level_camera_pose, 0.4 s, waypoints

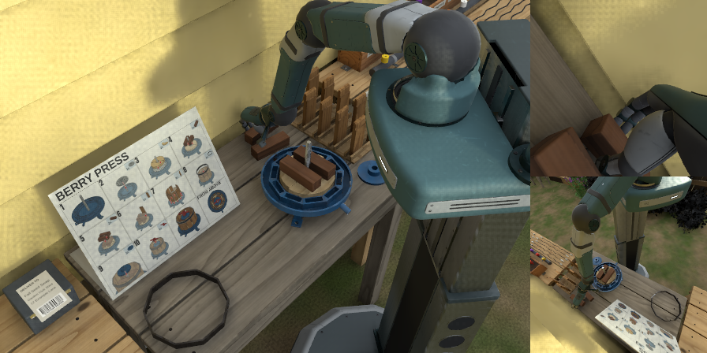R -37 1132 1249, 8 95 29, -74 -14 66, 43, tips 15 18 125, 21 75 126, 4 76 125. Base. Camera 1153, 0 73 68, 100 1 0
R491783562508595529426486566043t500500500i500500500m500500500 B500500500

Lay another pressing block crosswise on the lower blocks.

R491783562508595530426486566018t500508500i500490500m500491500
